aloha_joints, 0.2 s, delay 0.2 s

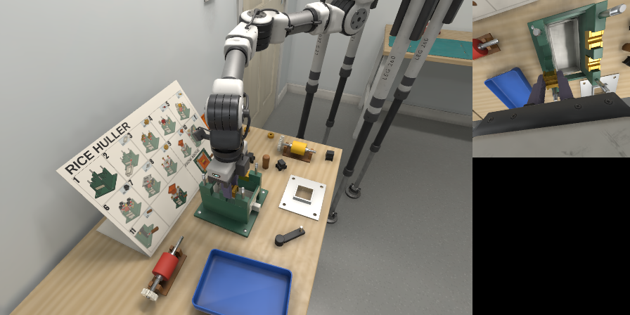R joints 15 92 -98 61 -83 84 -72, 871 177 136, 0 1 -100, -89 -46 0, 24. Torso joints 652. Base. Camera 1088 495 614, -43 -58 -69, -79 62 -2
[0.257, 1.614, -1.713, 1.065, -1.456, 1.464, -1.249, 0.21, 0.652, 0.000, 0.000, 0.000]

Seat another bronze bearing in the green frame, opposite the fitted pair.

[0.255, 1.584, -1.730, 1.060, -1.474, 1.434, -1.250, 0.00, 0.652, 0.000, 0.000, 0.000]
